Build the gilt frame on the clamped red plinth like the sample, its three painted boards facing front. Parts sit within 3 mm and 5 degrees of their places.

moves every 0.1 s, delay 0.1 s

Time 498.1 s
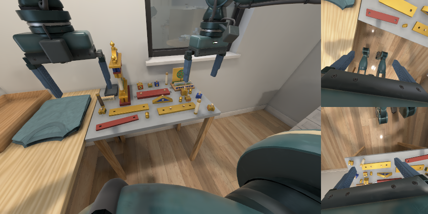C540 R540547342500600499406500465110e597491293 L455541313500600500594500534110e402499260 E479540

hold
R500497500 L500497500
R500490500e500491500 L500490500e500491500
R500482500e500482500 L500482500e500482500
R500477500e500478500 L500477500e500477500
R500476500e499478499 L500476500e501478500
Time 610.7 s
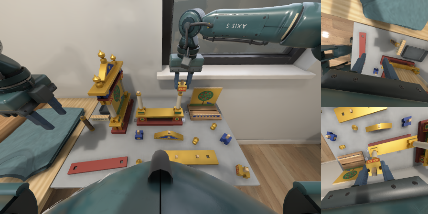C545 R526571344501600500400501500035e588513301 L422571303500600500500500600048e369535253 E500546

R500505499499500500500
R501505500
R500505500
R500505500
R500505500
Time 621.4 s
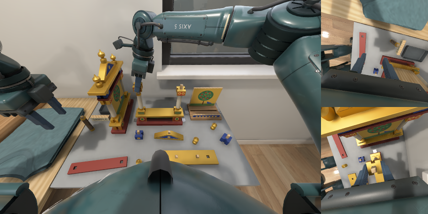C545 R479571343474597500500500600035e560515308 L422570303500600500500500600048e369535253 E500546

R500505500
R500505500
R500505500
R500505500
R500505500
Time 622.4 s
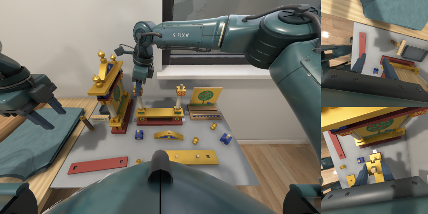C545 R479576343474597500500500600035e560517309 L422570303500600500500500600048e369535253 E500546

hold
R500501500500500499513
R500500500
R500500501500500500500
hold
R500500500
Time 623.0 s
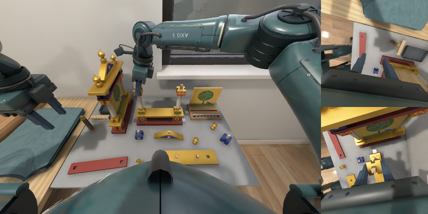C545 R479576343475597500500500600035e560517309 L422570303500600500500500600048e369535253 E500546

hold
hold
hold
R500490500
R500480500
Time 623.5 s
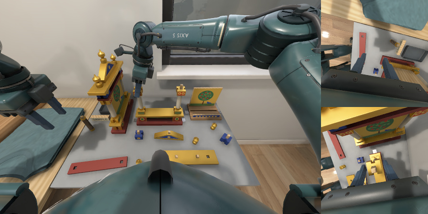C545 R479575343475597500500500600048e560516309 L422570303500600500500500600048e369535253 E500546

R501471500
R504469501500500499478
R516475505500500498500
R529486509500500497500e515491496
R541496514500500497500e524495497
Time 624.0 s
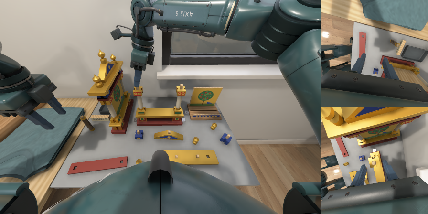C545 R484561345476597500500500600048e563510306 L422570303500600500500500600048e370535253 E500546

R547503515500500496500
R550508516500500495500
R550511516500500495500
R550512516500500495500
R550513516500500495500
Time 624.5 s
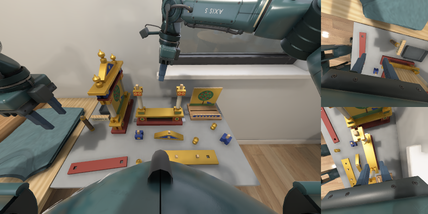C545 R510564353484599500500500600026e578512305 L422570303500600500500500600048e369535253 E500546

R550512516500500495500
R550512516500500495500e519504496
R549512516500500495500e517503495
R549511516500500496500
R548512516500500496500
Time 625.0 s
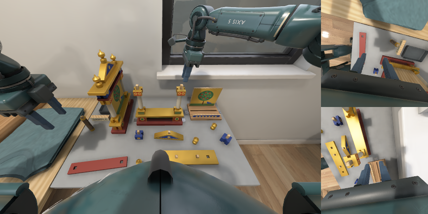C545 R537571361493600500500500600026e589516302 L422570303500600500500500600048e369535253 E500546

R546512515500500495500
R541510513500500495500
R533507511500500497500
R525506508500500498500
R517504505500500498500
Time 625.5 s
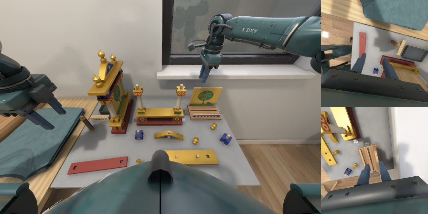C545 R559576368499600500500500600026e594520301 L422570303500600500500500600048e369535253 E500546

R508502503
R503500501
R500500500
hold
hold
R499509500
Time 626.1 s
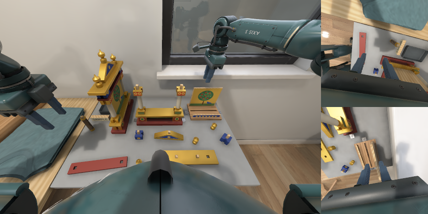C545 R562577369501600500500500600026e594520301 L422570303500600500500500600048e369535253 E500546

R499518500
R500526501
R500530501
R500528501
R500523500
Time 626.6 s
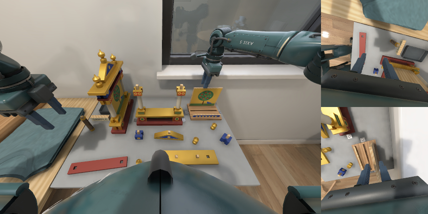C545 R562589369501600499500501600026e595526303 L422570303500600500500500600048e369535253 E500546

R500517500
R501512500
hold
R500501500
hold
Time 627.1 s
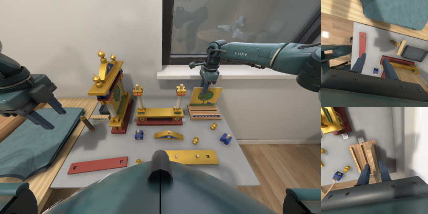C545 R562596369500600499500501600026e595529303 L422570303500600500500500600048e369535253 E500546

R500500500500500500474
R500500500
hold
hold
hold
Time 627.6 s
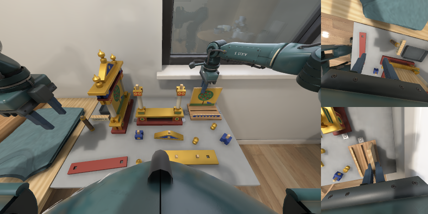C545 R562596369500600500500500600007e595529303 L422570303500600500500500600048e369535253 E500546

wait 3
R500498500
R500496500e499494499
R500493500
R499492500
R500491500
R498487500
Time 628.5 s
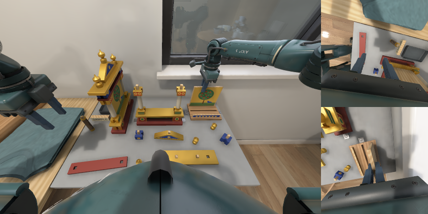C545 R562593369500600499500501600007e594526303 L422570303500600500500500600048e369535253 E500546

R490477498
R480467495
R470462493
R465463492
R462465491
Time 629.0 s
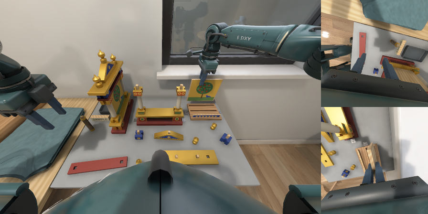C545 R552578367500600500500500600007e589518303 L422570303500600500500500600048e369535253 E500546

R461466491
R460466490
R460467490
R460467491
R460467491
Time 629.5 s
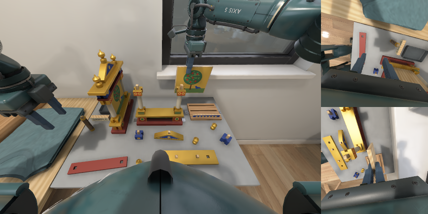C545 R530559362501600500500500600007e575510304 L422570303500600500500500600048e369535253 E500546

R460467491
R460467490e463484496
R461467489e462485493
R462467487
R463469483
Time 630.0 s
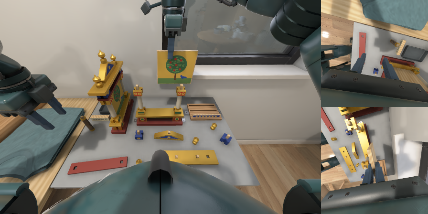C545 R509541357501600500500500600007e555503302 L422571303500600500500500600048e369535253 E500546

R467473478
R477481472
R486490468
R495503469
R499513474
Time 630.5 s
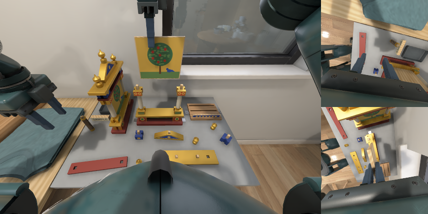C545 R496531343501600500500500600007e553496298 L422570303500600500500500600048e369535253 E500546

R501517485
R500515493
R500509498
hold
hold
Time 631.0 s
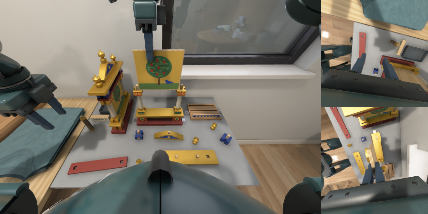C545 R496538337501600500500500600007e558497299 L422570303500600500500500600048e369535253 E500546

hold
hold
R500500502
R499500504
R499501505500500499500
R499502505500500498500
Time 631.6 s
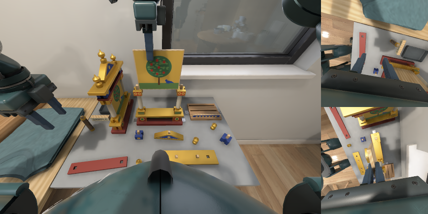C545 R495538339501600500500500600007e557497299 L422570303500600500500500600048e369535253 E500546

R499502505
R500501505500500499500
R500501506500500499500
R499502506500500499500
R499502505500500498500
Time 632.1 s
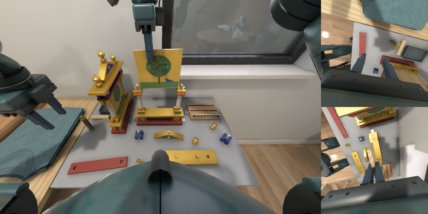C545 R495539342503600499500501600007e554499300 L422570303500600500500500600048e369535253 E500546

R499501505
R499500505501500499500
R500501503
R500502501500500499500
R500503500
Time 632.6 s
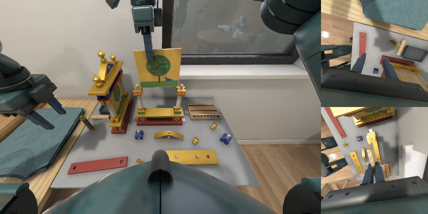C545 R495540344506600500500500600007e551500300 L422570303500600500500500600048e369535253 E500546

R500504500
R500505500
R500504500
R498502500
R499501500500500501500
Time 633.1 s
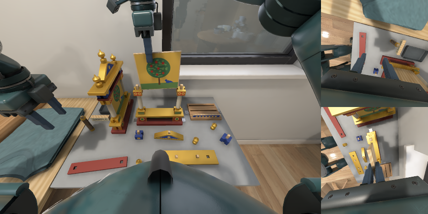C545 R494542344506600500500500600007e552500300 L422570303500600500500500600048e369535253 E500546

R501501500500500502500
R503501500500500503500
R504501500500500503500
R503502500500500503500
R502503500
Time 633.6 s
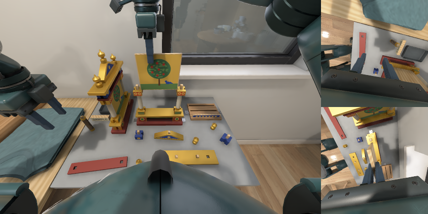C545 R496543344501600500500500600007e556501301 L422570303500600500500500600048e369535253 E500546

hold
hold
hold
R500509500e502500500
R500519500
R501526500
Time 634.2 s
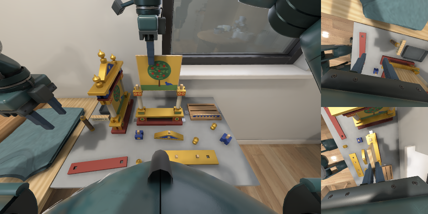C545 R496546344500600500500500600007e558501302 L422570303500600500500500600048e369535253 E500546

R501528500
R500529500
R500529501
R500527500
R500523500
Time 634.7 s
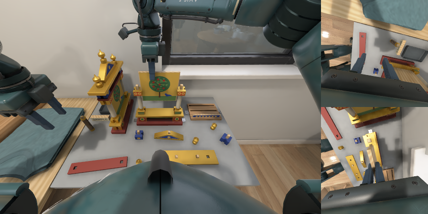C545 R496562344500600500500500600007e561507305 L422571303500600500500500600048e369535253 E500546

R500519500
R500515500
R500511500
R500508500
R500504500
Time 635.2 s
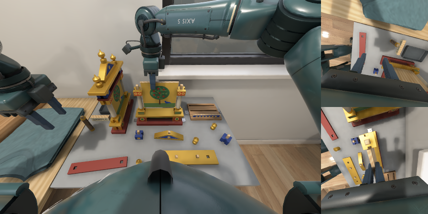C545 R496571344500600500500500600007e561511306 L422571303500600500500500600048e369535253 E500546

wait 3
R500500500
hold
hold
R500501499
R500502499
R500504499
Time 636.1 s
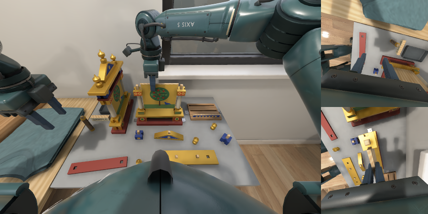C545 R496572343500600500500500600007e561511306 L422570303500600500500500600048e369535253 E500546

R500505499
R500505500
R500504500
R500505500
R500505500
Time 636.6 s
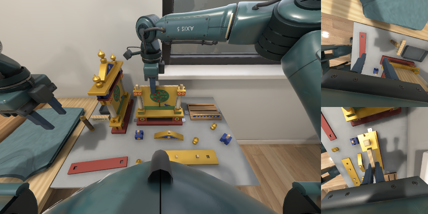C545 R496575343500600500500500600007e561512307 L422570303500600500500500600048e369535253 E500546

R500505500
R500504500
R500504500
R500505500
R500505500e499498499
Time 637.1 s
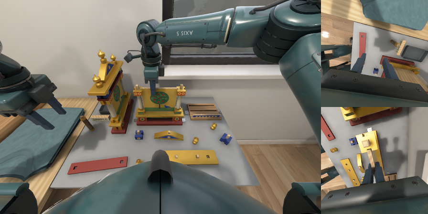C545 R496577343500600500500500600007e561513307 L422570303500600500500500600048e369535253 E500546

R500505500
R500503500
hold
hold
R500501500500501500513
R500500500
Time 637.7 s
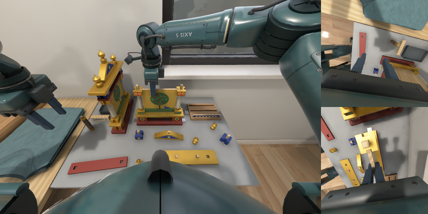C545 R496578343501600500500500600008e561513307 L422570303500600500500500600048e369535253 E500546

R500500500500500500500
hold
hold
hold
hold
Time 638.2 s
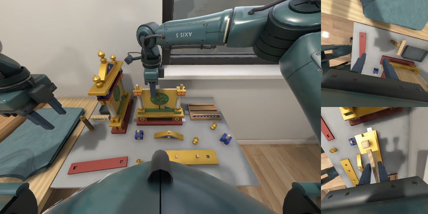C545 R496578343501600500500500600020e561513307 L422570303500600500500500600048e369535253 E500546

hold
R500489500
R500478499
R499471495500500502500
R499472488500499503538
R497482475500499505500
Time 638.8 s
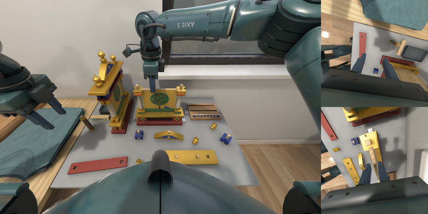C545 R496569342499600500500500600020e563508305 L422570303500600500500500600048e370535253 E500546

R493496463499498506500
R484511458499498507500
R475522459500498508500
R470529462500498508500
R468531464499498509500e488508505
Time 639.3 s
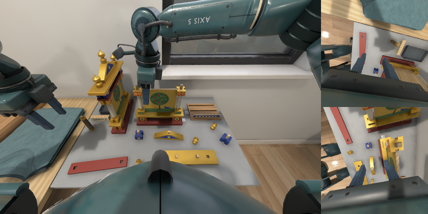C545 R487572322486599500497500600058e567508305 L422570303500600500500500600048e369535253 E500546

R467531466499498509500
R467532467499498509500
R466532468499498508500
R466531468499498508500
R467531468499498509500
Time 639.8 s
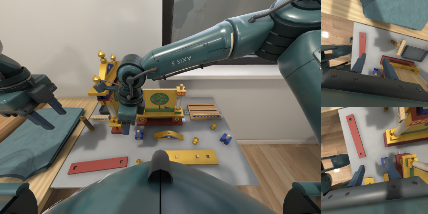C545 R469590304471596498493500600058e555514308 L422571303500600500500500600048e369535253 E500546

R468530469499498509500
R472526474500498507500
R476522477500498506500
R482516483500499505500
R489511489500500503500
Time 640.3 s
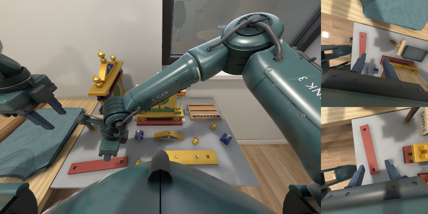C545 R453604289459591495489500599058e541521308 L422571303500600500500500600048e370535253 E500546

R495505495
R498501499
hold
hold
hold
R501509500
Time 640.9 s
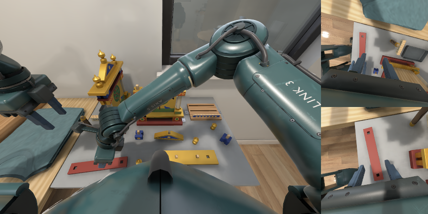C545 R451606287457590495489500599058e540522307 L422571303500600500500500600048e369535253 E500546

R500519500e494508500
R500526499499499500500e495516502
R500529499e499527505
R500527500e501527505
R500523500e500524503
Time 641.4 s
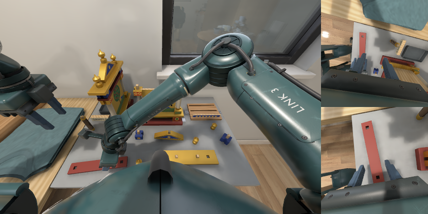C545 R451617286457590494488501599058e538532309 L422570303500600500500500600048e369535253 E500546

R500516499e501520502
R500511500e503517502
R500506501
hold
hold
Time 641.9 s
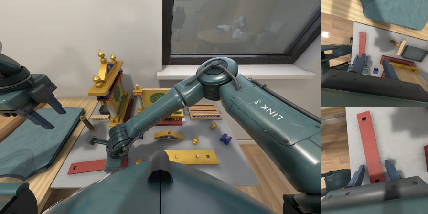C545 R451624286457590494488501599058e538539310 L422570303500600500500500600048e369535253 E500546

R500500500500500500471
hold
hold
hold
hold
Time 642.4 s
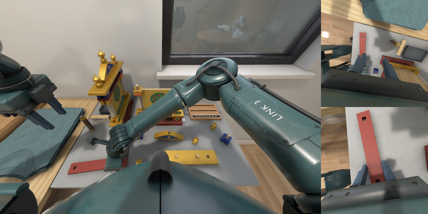C545 R451624286457590494488501599039e538539310 L422571303500600500500500600048e369535253 E500546

hold
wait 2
R502490500
R506479501
R514469504500501501500
R522463507
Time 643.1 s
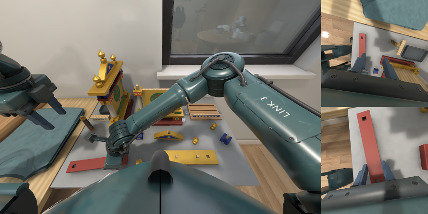C545 R454616287456590495489500599039e543534310 L422571303500600500500500600048e370535253 E500546

R530459509500501500500
R534459509
R536459510500501500500
R536460510
R536460510499502499500e546478490
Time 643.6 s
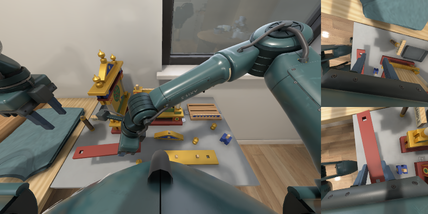C545 R472594292456590496491500600039e566520309 L422571303500600500500500600048e369535253 E500546

R536460510e546481487
R537460511500501500500e547486484
R537460511500501500500e546490482
R537459511e544491479
R536460512499501500500
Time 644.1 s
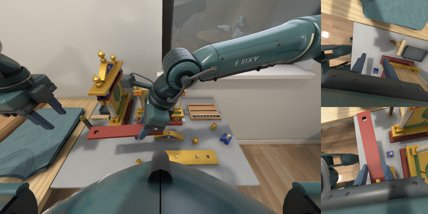C545 R492572298456590497493500600039e591512300 L422570303500600500500500600048e369535253 E500546

R535461515499502500500
R534462521
R531466529500501500500
R527470537500501500500
R520478545e503500498
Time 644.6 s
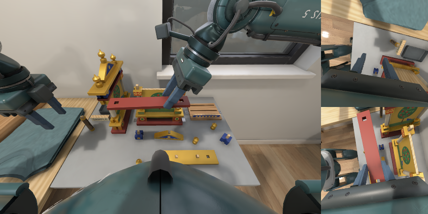C545 R510553311456590498496500600039e606513291 L422570303500600500500500600048e369535253 E500546

R514485550500502500500
R508492553
R503497555
R500502556500502500500
R499506554
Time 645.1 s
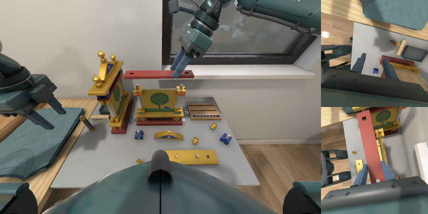C545 R514549339456590498498501600039e598515297 L422570303500600500500500600048e369535253 E500546

R500510546501502499500
R499513536
R499514524501501500500e488505507
R499514513
R500508505
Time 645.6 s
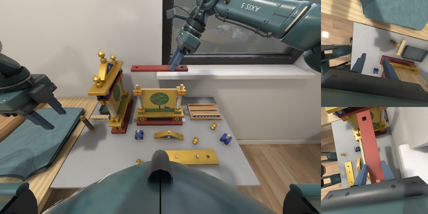C545 R514555356456590499500501600039e589518303 L422570303500600500500500600048e369535253 E500546

hold
R500501500
hold
hold
hold
R500500491
